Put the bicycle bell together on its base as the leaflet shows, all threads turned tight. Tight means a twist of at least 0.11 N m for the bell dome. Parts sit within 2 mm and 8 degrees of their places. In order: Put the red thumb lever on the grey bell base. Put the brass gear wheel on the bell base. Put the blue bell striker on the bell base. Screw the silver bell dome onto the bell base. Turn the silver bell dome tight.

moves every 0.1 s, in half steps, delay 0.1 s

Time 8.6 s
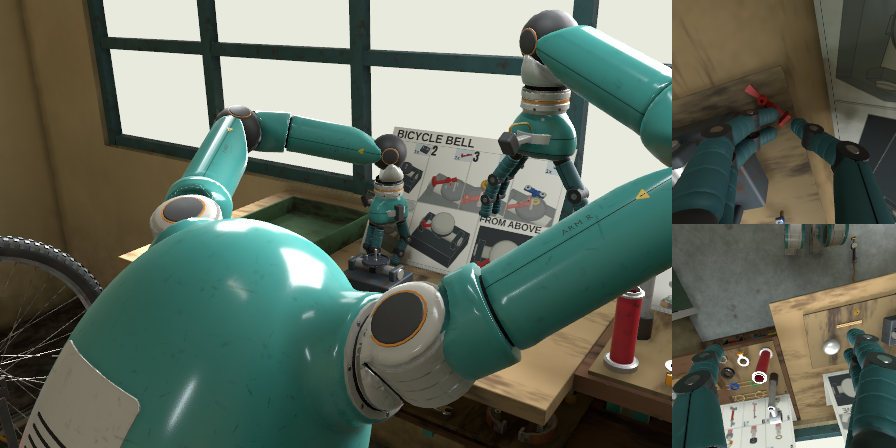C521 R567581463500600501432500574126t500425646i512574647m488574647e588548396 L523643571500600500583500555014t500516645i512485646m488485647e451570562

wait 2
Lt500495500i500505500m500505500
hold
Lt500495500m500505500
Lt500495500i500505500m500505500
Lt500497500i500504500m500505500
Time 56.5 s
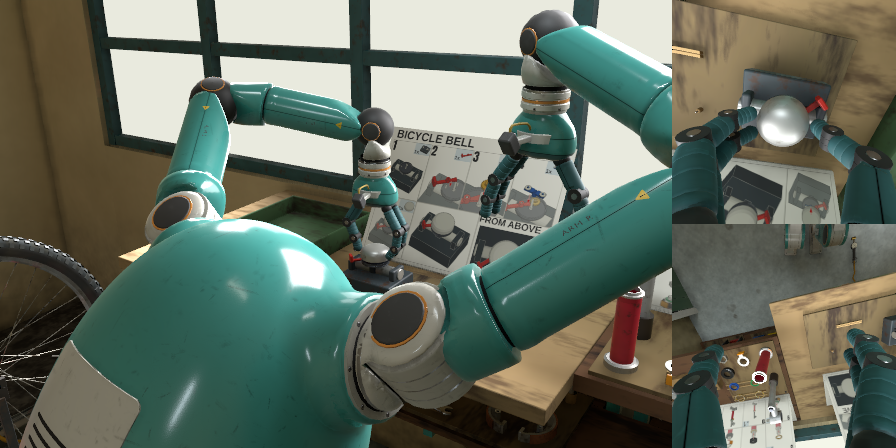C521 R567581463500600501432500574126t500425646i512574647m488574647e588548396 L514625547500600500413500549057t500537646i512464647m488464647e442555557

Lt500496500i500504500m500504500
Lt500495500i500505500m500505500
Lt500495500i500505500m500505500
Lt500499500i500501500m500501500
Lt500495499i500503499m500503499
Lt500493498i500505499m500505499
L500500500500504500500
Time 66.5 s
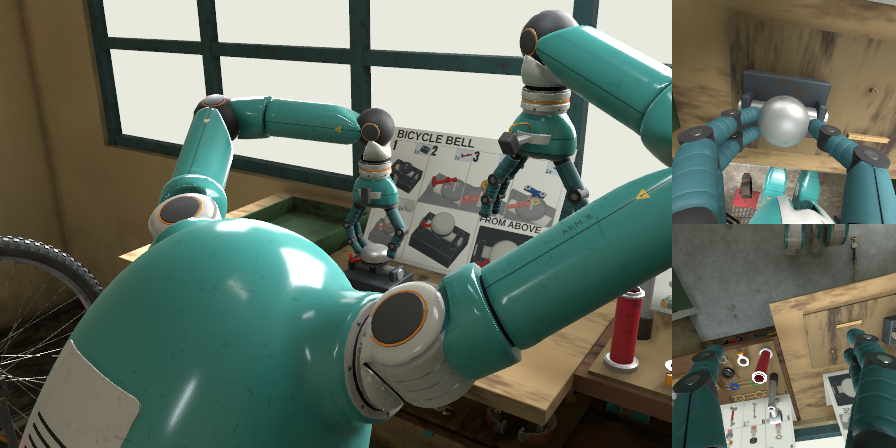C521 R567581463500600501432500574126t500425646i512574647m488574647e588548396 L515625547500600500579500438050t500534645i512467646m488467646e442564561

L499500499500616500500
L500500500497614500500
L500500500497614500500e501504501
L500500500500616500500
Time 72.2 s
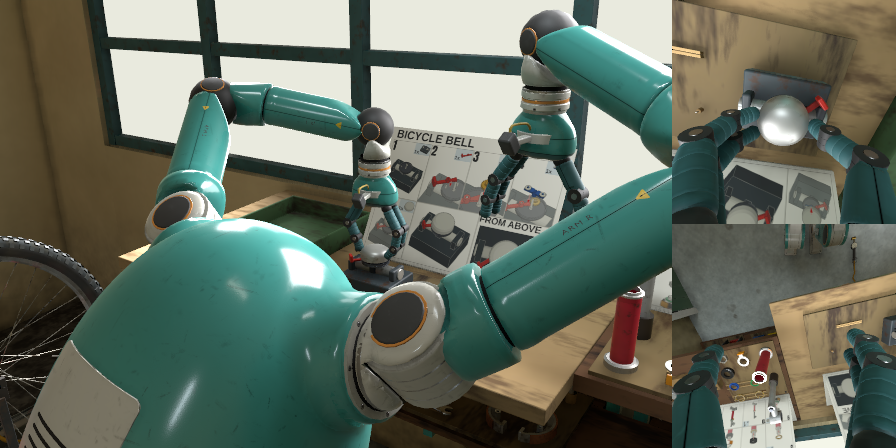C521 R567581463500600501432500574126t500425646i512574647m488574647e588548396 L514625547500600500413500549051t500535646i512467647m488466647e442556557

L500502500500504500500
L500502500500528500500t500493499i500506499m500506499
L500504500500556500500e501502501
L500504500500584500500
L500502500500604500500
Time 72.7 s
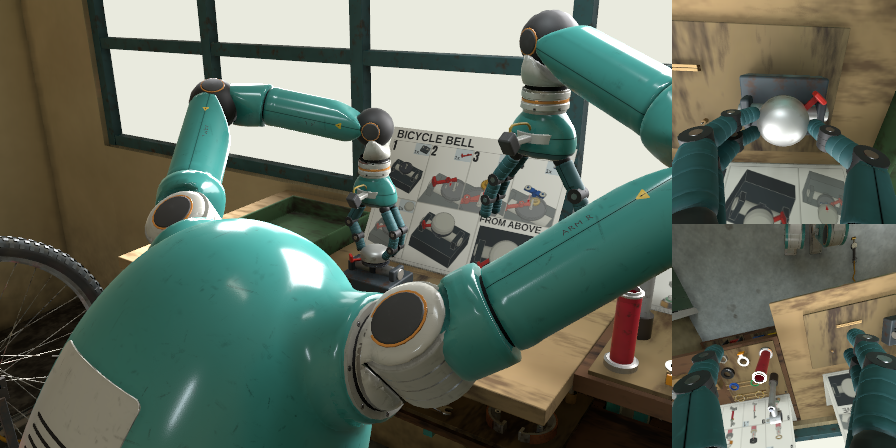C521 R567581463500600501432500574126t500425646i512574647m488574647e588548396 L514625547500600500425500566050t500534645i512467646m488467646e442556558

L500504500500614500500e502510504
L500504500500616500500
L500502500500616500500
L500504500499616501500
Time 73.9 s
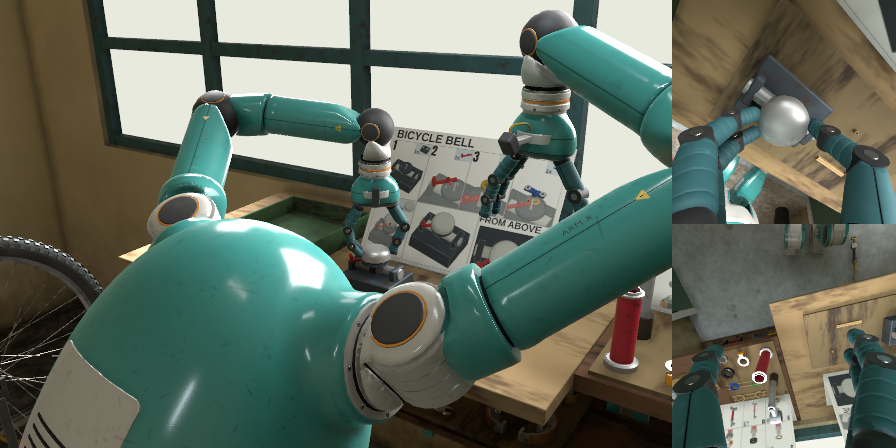C521 R567581463500600501432500574126t500425646i512574647m488574647e588548396 L515625547500600501599500488050t500534645i512467646m488467646e442563560

L500504500500616500500
L500502500499616499500
L500502500499614499500e500510503
L500504500500614500500
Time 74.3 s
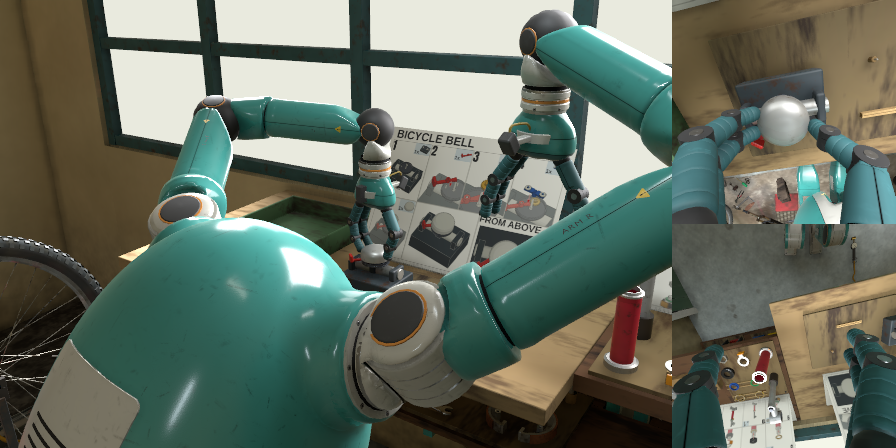C521 R567581463500600501432500574126t500425646i512574647m488574647e588547396 L515625547500600500555500416049t500534645i512468646m488467646e442565561

L499502499500616500500e501506501
L500502500500616500500
L500504500500616500500
L500504500500616500500e500506503
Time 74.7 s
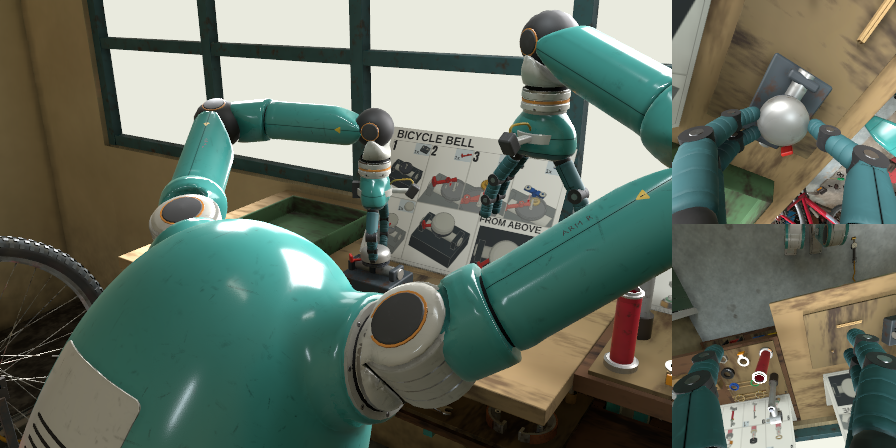C521 R567581463500600501432500574126t500425646i512574647m488574647e588548396 L515625547500600500472500404049t500534645i512468646m488467646e442567562

L500502500500614500500
L500502500500614500500
L500504500497616500500e500510503
L500502500497608500500
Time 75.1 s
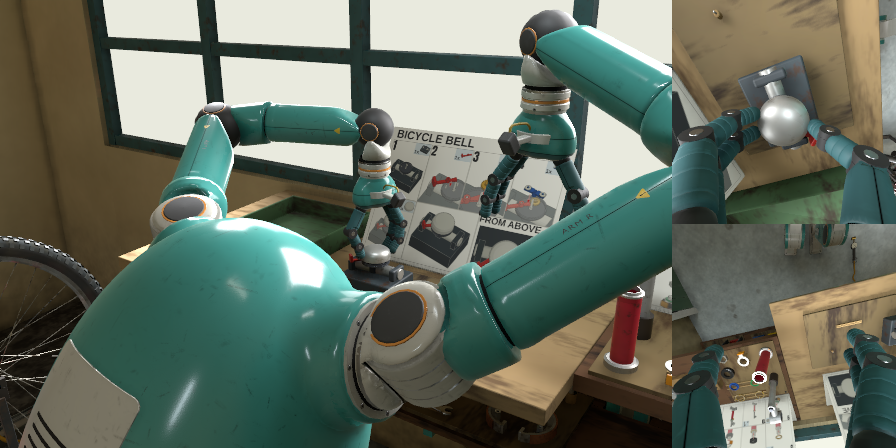C521 R567581463500600501432500574126t500425646i512574647m488574647e588547396 L514625547500600501409500458049t500534645i512468646m488467646e442569563

L500502500500568500500
hold
L501502499500504500500
hold
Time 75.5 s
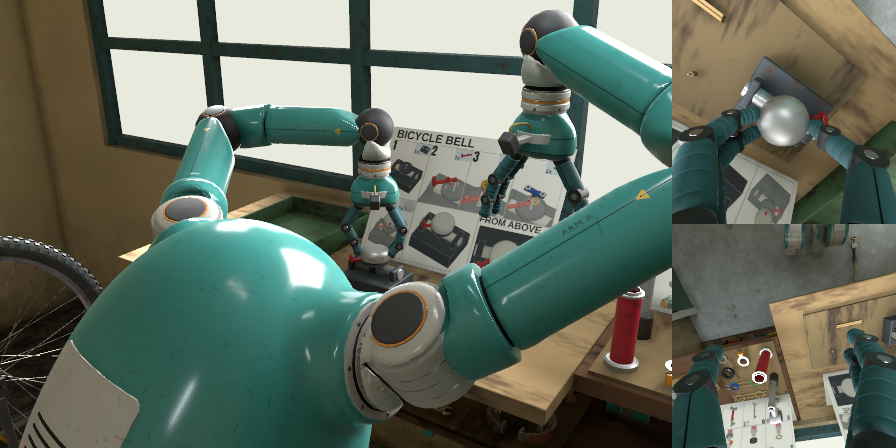C521 R567581463500600501432500574126t500425646i512574647m488574647e588548396 L514625548500600500400500509049t500534645i512468646m488467646e442570563

Lt500494499i500503500m500504500
Lt500498500i500501500m500501500
L500502500500496500500t500501500i500499500m500499500
L500500500500492500500t500502500i500498500m500498500
L501500499500484500500t500503500i500496500m500497500
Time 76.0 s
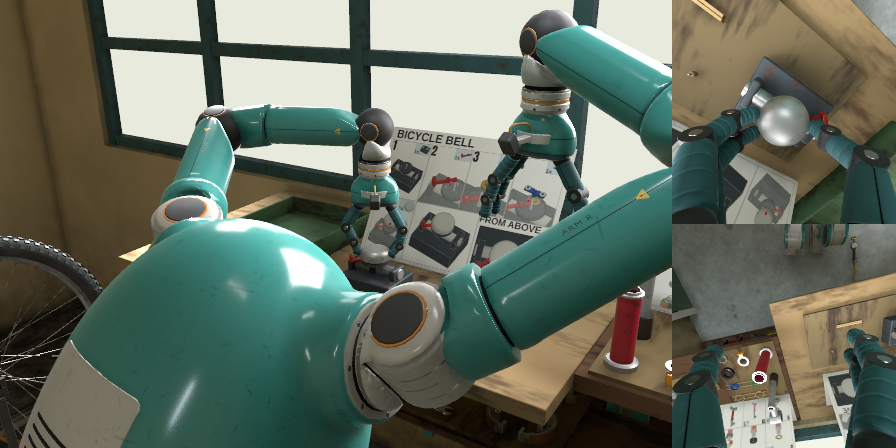C521 R567581463500600501432500574126t500425646i512574647m488574647e588548396 L514625548500600500400500508052t500535646i512467646m488466647e442570563

L501500499500464500500t500503500m500497500
L500500500500442500500e500490497
L500498500500420500500t500502500m500498500
L500498500500402500500i500499500
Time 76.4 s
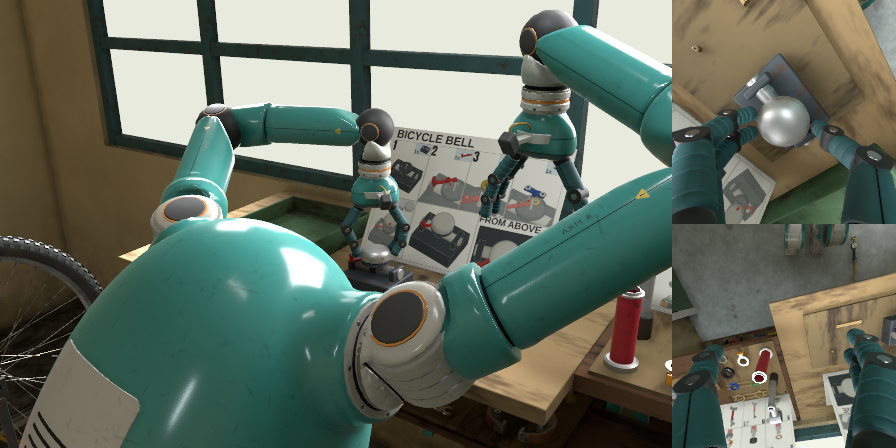C521 R567581463500600501432500574126t500425646i512574647m488574647e588548396 L514625547500600500403500475057t500538646i512464646m488464647e442569563

L500500500500394500500
L500500500500394500500e498488496
L501500499500394500500
L501500499501392501500
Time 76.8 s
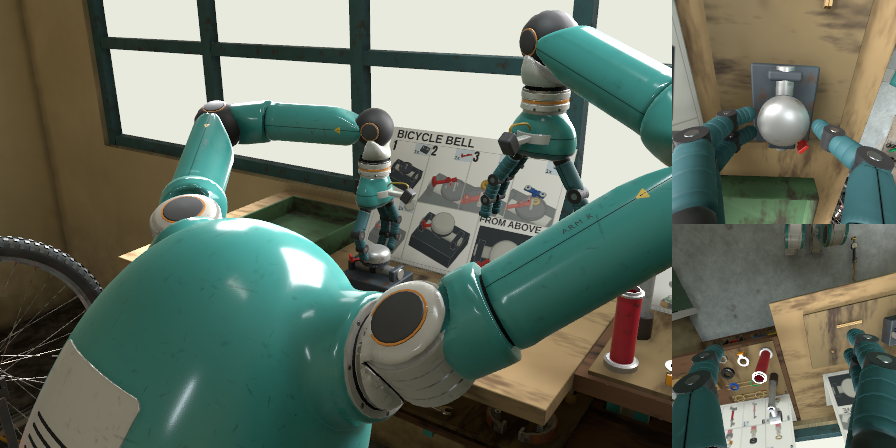C521 R567581463500600501432500574126t500425646i512574647m488574647e588547396 L515625547500600500449500414059t500539646i512463646m488463647e442567562

L500500500501392501500
L501500501500394500500e498488496
L500500500500394500500
L500500500500392500500
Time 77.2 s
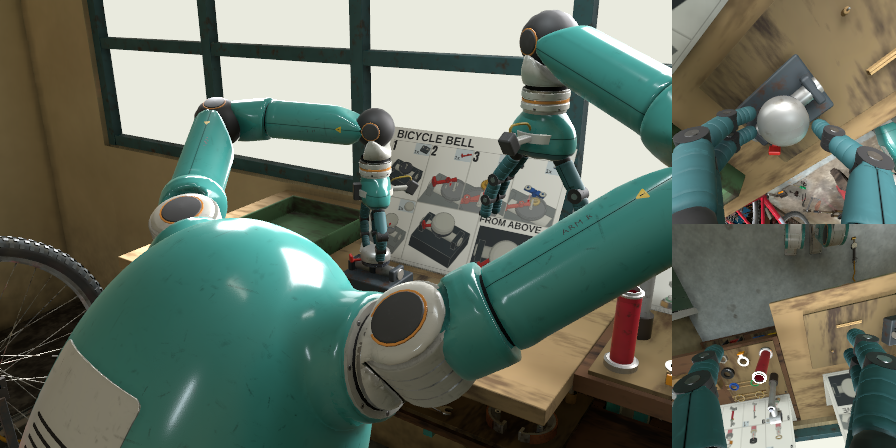C521 R567581463500600501432500574126t500425646i512574647m488574647e588548396 L515625547500600500526500403059t500539646i512463646m488463647e442565562

L500500500500392500500
L500500500500394500500e500486494
L499500501501394501500
L501498501501394501500
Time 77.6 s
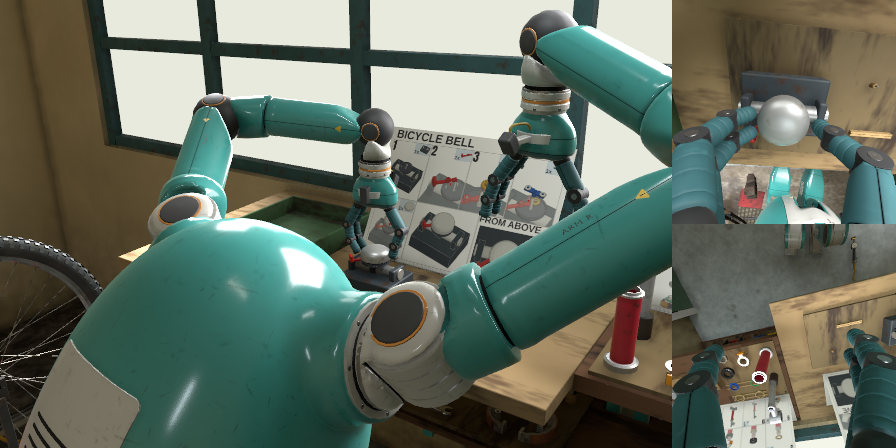C521 R567581463500600501432500574126t500425646i512574647m488574647e588548396 L515625547500600500588500452059t500539646i512463646m488463647e442564561

L501500501500392500500
L500502500500392500500e498490496
L499506501500394500500
L500506500500402500500
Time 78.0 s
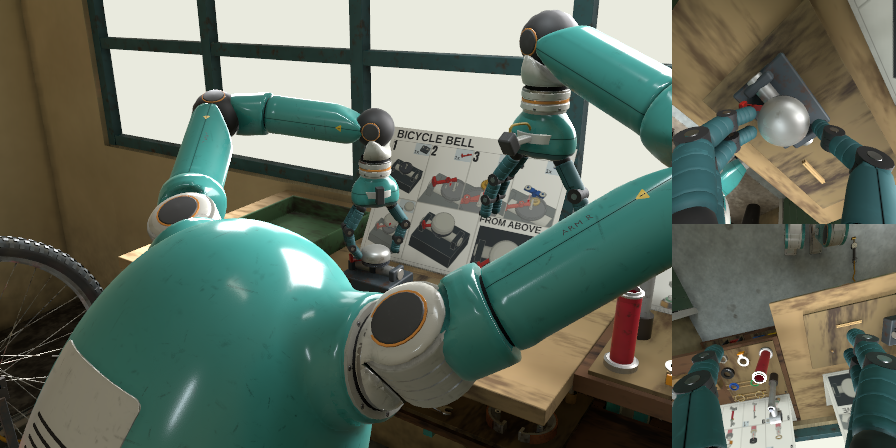C521 R567581463500600501432500574126t500425646i512574647m488574647e588548396 L515625548500600500596500530059t500539646i512463646m488463647e442562560

L500506500500438500500
L500504500500476500500
hold
hold
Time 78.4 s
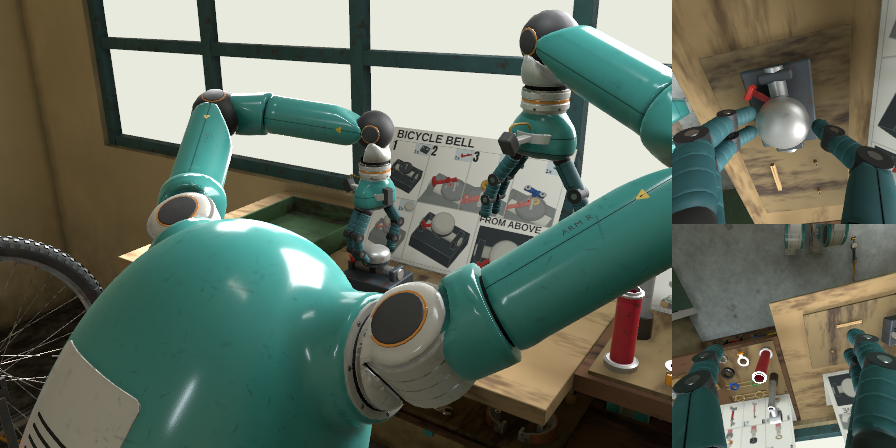C521 R567581463500600501432500574126t500425646i512574647m488574647e588548396 L515626548500600500577500563059t500539646i512463646m488463647e442561560

Lt500496500i500504500m500504500
Lt500495500i500505500m500505500
Lt500495500m500505500
Lt500499500i500500501m500501500
Lt500495499i500503500m500504500
Lt500489498i500508499m500507499
L500500500500506500500t500486497i500511498m500511498
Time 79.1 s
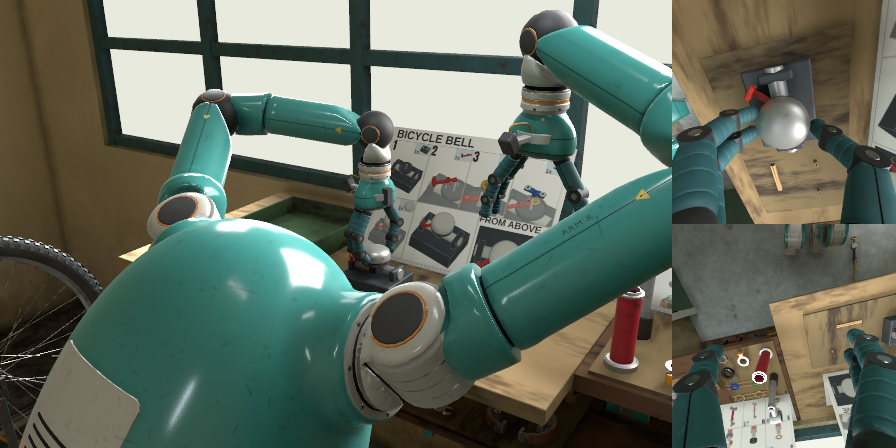C521 R567581463500600501432500574126t500425646i512574647m488574647e588548396 L515626548500600500578500563054t500536646i512465647m488465647e442561560

L500500500500528500500
L500498500500554500500t500486497i500512498m500512498e501496499
L500498500500584500500i500511498m500511498
L500500500500606500500
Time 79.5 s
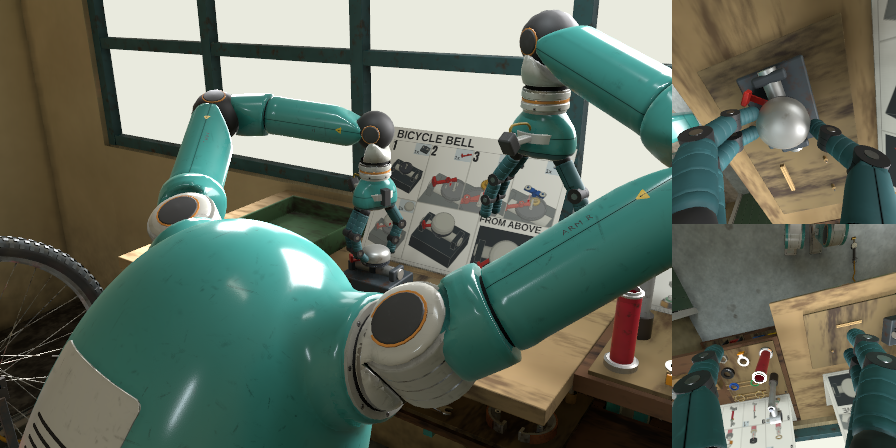C521 R567581463500600501432500574126t500425646i512574647m488574647e588548396 L515626548500600500589500545051t500534645i512467647m488467647e442561560

L500500500500614500500
L500500500500616500500e500506503
L499500499500616500500
L500500500499616499500
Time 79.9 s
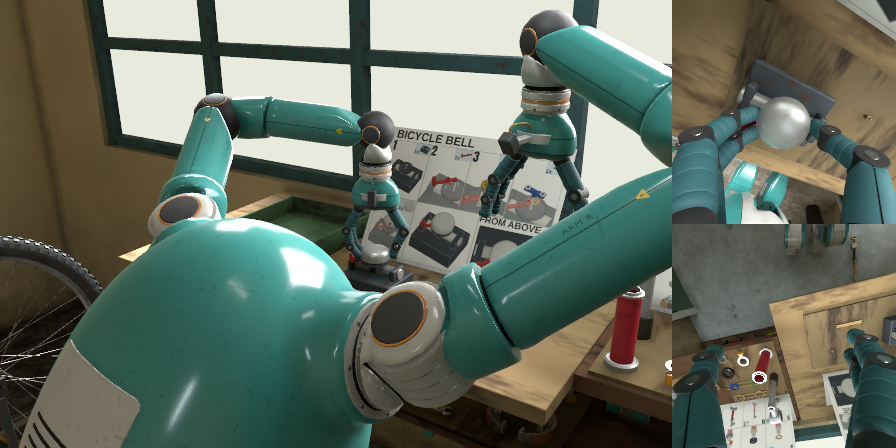C521 R567581463500600501432500574126t500425646i512574647m488574647e588548396 L515626547500600500594500466051t500534645i512467647m488467647e442563561

L500500500499616499500e497508503
L500500500500618500500
L500500500500618500500
L500500500499616499500e500510503
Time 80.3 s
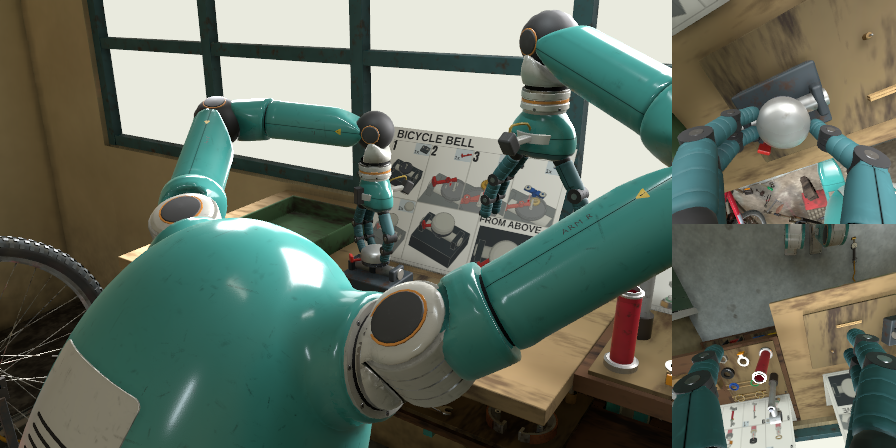C521 R567581463500600501432500574126t500425646i512574647m488574647e588547396 L515626547500600500534500406051t500535645i512467647m488467647e442565562

L500500500499616499500
L500500500500610500500e499504501
L500500500500570500500
L500500500500526500500
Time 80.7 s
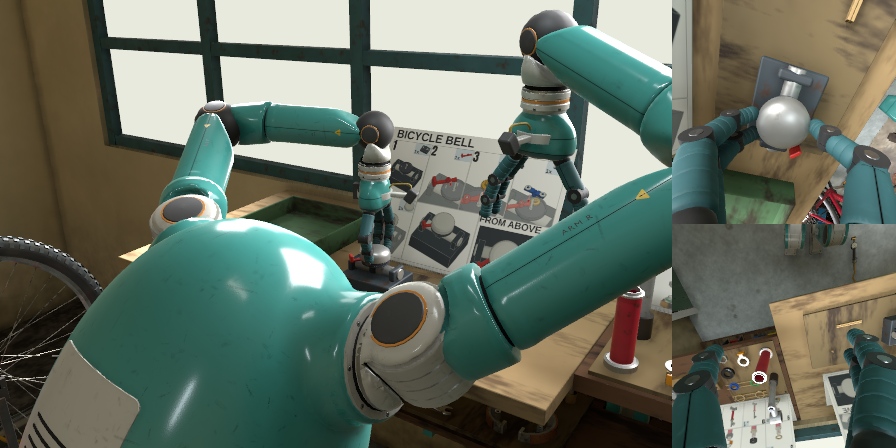C521 R567581463500600501432500574126t500425646i512574647m488574647e588548396 L514626547500600500452500412050t500534645i512467647m488467646e442567562

hold
L501502499
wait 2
Lt500493499i500506499m500505499
Lt500501500i500501500m500501500
Lt500502500i500498500m500498500
Lt500503500i500497500m500497500
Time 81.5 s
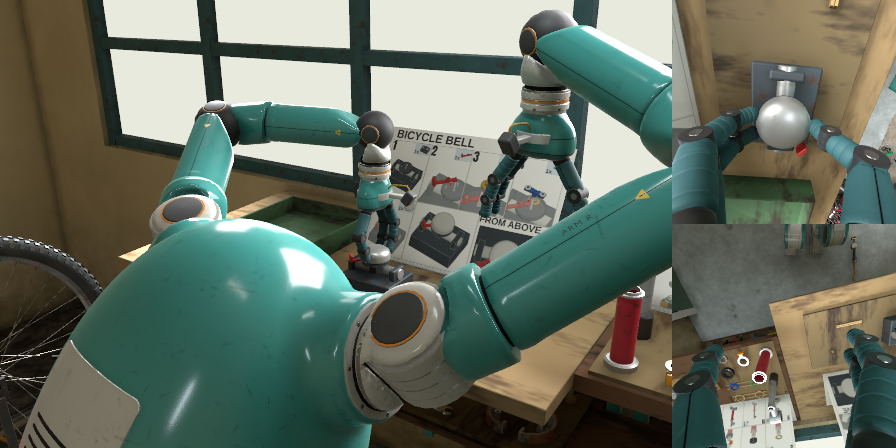C521 R567581463500600501432500574126t500425646i512574647m488574647e588548396 L514626547500600500444500417051t500535645i512467647m488467646e442567562

Lt500503500i500497500m500497500
L500500500t500502500
Li500498500
Lm500499500
L500492500
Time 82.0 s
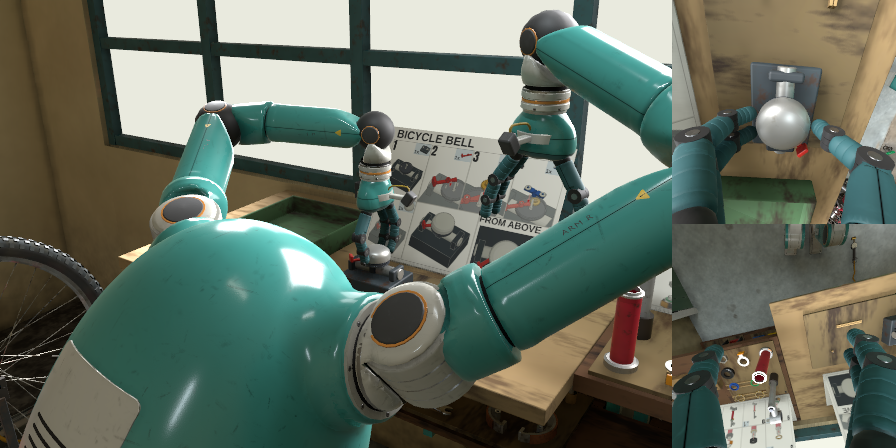C521 R567581463500600501432500574126t500425646i512574647m488574647e588548396 L515626547500600500443500418058t500538645i512463647m488463646e442567562

L500476500
L499454501
L496434499
L491418495
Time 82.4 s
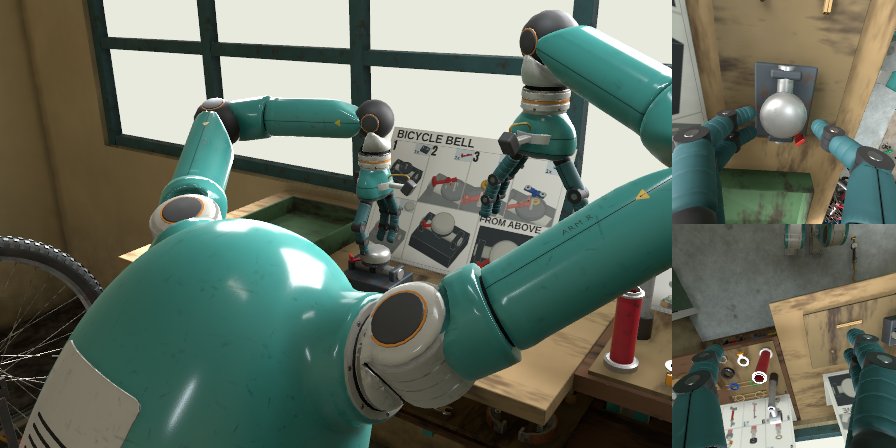C521 R567581463500600501432500574126t500425646i512574647m488574647e588548396 L514619547500600500443500418059t500538645i512463647m488463646e442566562

L484412494e489468488
L481422491
L483442493
L490464496
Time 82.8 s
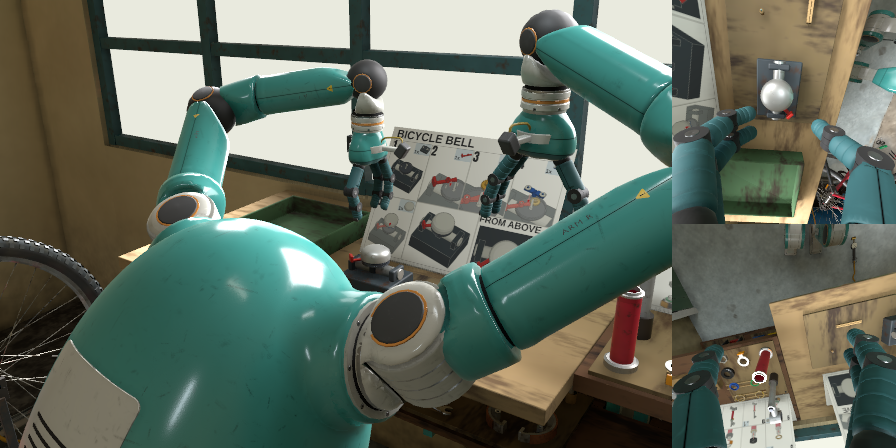C521 R567581463500600501432500574126t500425646i512574647m488574647e588547396 L511602546500600500443500418059t500538645i512463647m488463646e440560559

L496484499
hold
hold
hold
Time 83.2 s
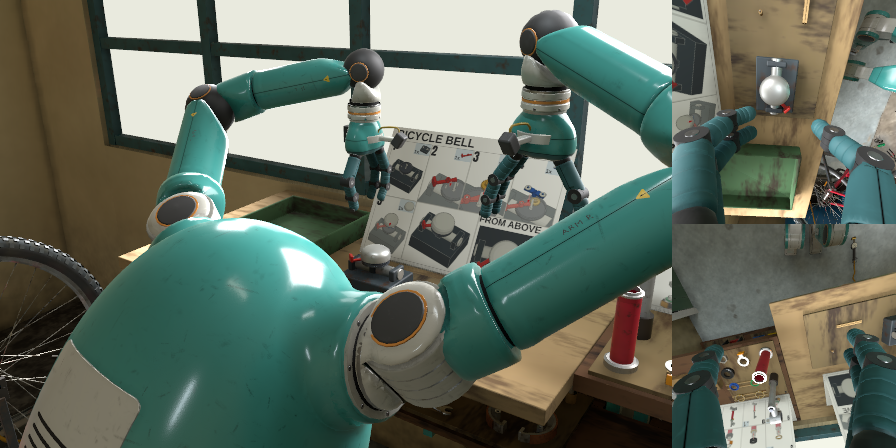C521 R567581463500600501432500574126t500425646i512574647m488574647e588548396 L510599545500600500443500418059t500538645i512463647m488463646e439559559

hold
hold
hold
hold
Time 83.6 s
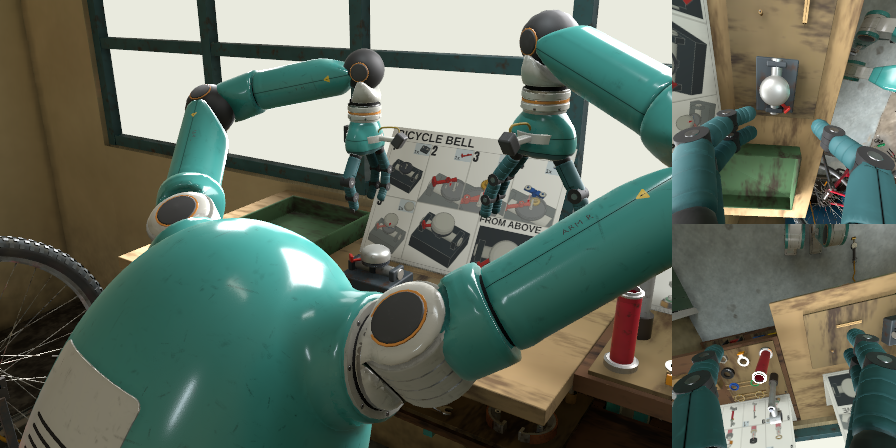C521 R567581463500600501432500574126t500425646i512574647m488574647e588548396 L510599545500600500443500418059t500538645i512463647m488463646e439559559

hold
hold
hold
hold
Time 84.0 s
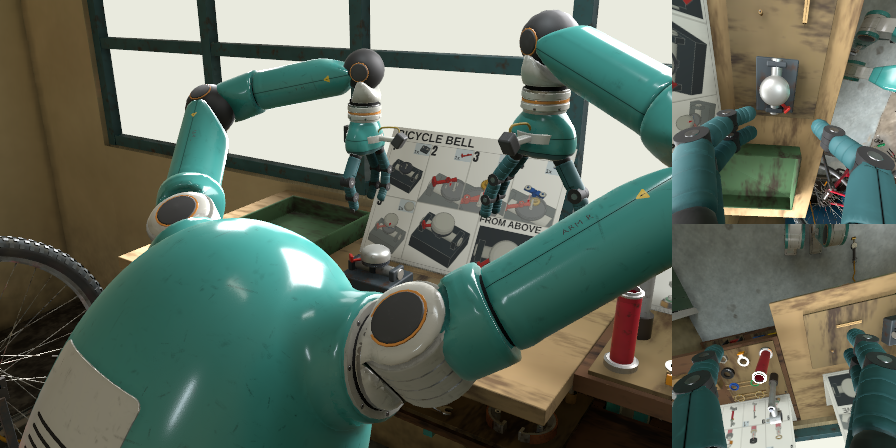C521 R567581463500600501432500574126t500425646i512574647m488574647e588548396 L510599545500600500443500418059t500538645i512463647m488463646e439559559

done
